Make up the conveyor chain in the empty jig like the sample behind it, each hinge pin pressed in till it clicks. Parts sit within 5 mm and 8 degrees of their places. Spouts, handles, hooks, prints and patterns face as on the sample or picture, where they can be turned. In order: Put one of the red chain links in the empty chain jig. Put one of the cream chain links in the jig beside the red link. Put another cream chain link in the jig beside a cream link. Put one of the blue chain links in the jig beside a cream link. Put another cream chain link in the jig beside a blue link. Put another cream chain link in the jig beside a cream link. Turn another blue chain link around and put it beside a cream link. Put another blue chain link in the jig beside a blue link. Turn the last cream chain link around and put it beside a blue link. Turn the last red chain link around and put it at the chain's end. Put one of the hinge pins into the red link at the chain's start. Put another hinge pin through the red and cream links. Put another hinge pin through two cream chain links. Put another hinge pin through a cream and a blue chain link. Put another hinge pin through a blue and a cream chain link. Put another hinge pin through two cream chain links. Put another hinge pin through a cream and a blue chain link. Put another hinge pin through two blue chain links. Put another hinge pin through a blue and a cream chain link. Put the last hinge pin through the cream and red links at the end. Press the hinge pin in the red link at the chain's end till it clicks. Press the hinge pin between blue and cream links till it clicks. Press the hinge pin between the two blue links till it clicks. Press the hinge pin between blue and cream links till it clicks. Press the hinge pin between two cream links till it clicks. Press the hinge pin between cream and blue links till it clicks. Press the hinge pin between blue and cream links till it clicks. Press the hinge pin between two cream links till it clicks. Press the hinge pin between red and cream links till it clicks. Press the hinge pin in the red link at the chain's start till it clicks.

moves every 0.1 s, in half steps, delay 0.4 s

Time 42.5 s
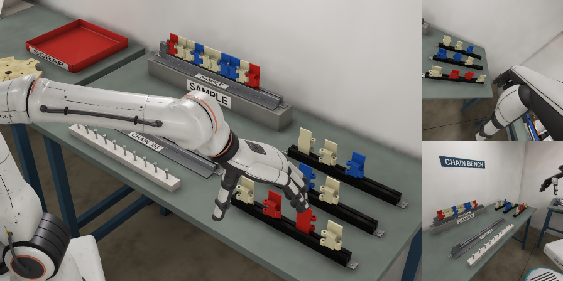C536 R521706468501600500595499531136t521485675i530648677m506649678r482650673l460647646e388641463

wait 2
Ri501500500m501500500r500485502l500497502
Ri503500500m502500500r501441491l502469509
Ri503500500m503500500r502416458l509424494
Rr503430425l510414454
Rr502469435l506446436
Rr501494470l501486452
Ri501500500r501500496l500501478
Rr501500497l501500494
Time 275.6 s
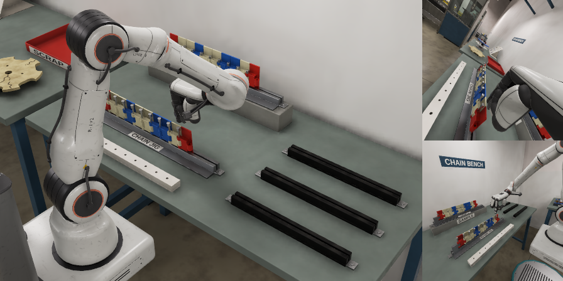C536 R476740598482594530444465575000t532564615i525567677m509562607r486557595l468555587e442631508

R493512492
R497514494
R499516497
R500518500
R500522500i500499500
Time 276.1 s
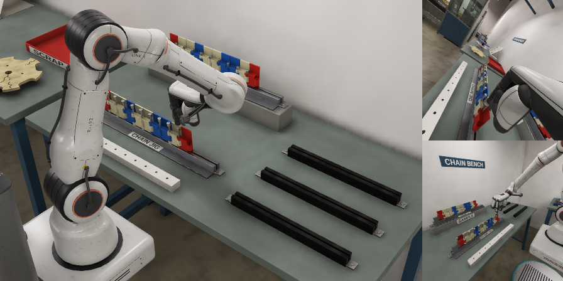C536 R474742597482594530444465575000t530563614i524568677m509562606r486557594l468555585e442631507

R502526501i500498500
R503530499i500499500
R503532499
R500528500i500497499
Ri500497499
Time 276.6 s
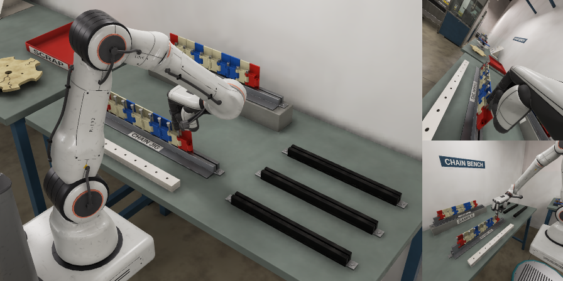C536 R474746596482593530444465575000t530563614i524569677m509562606r486557594l468555585e444632509

hold
Ri500499500
Ri500501500
R499504497
R499490497
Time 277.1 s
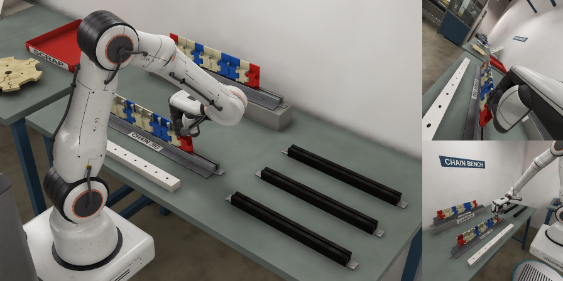C536 R474751597482593531444465575000t530563614i525567677m509562606r486557594l468555585e447633511

R496472500i500502501
R491452504
R482452513i499502501
R469472524i499501500
R464492528
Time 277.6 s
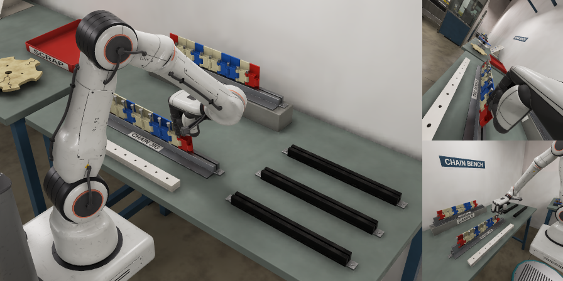C536 R474750597482594530444465575000t530562614i525566676m509562606r486557594l468555585e446633510

R473502520
R485506510
R495510502
R500516500
R501520498
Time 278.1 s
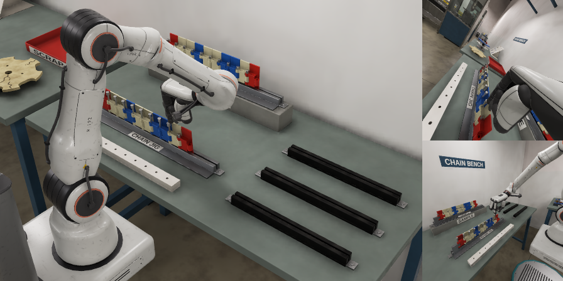C536 R468742601482594530444466575000t530562614i525567676m509562606r486557594l468555585e440631508

R501524498i500501501
R503526499
R502528501i500499500
R500534500
R500530500i500501500
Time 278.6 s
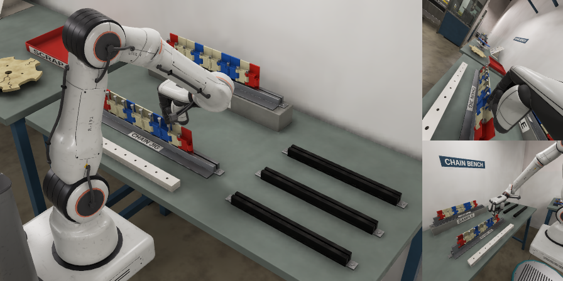C536 R467745603482594530444465575000t530562614i524568677m509562606r486557594l468555585e441631509

hold
R499510497i500499500
Ri499503501
hold
R499504497i500501500
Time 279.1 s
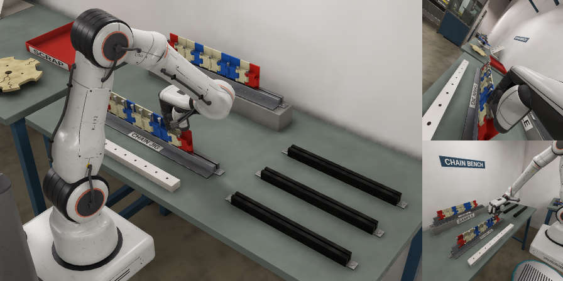C536 R467750604482593530444465575000t530562614i525567677m509562606r486557594l468555585e444633512

R499490497i500502501
R496472500i499503501
R491450504i500499500
R483452511
R470474522
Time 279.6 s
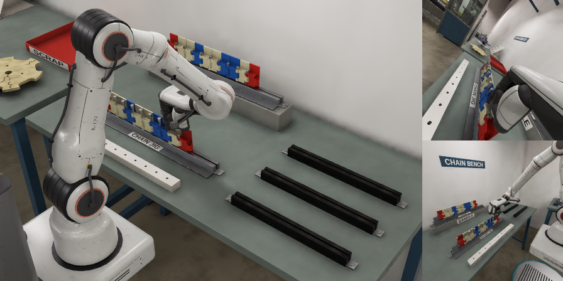C536 R467750603482593531444465575000t530562614i524568677m509562606r486557594l468555585e444633512

R466494525
R474502518
R486506509
R494510503
R498516499
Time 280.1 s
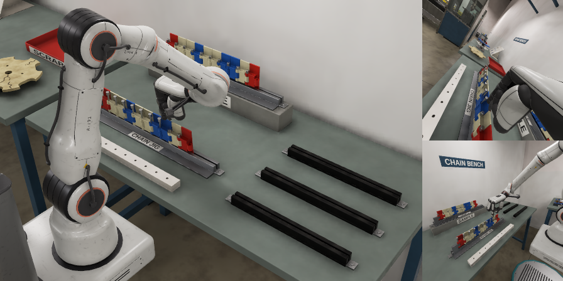C536 R462742607482594530444465575000t530562614i524568677m509562606r486557594l468555585e438631509

R501520498
R501524498
R500526500
R502528501
R503534499
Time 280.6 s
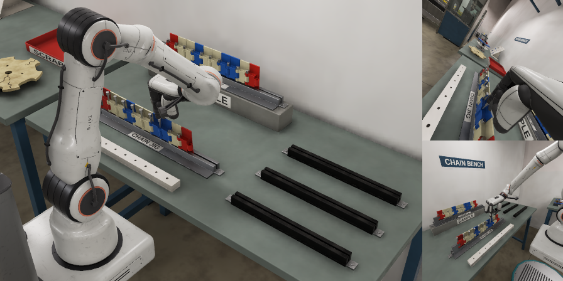C536 R459744609482594530444465575000t530562614i524568677m509562606r486557594l468555585e438631510

R501528498
R499518497
hold
hold
R499498497
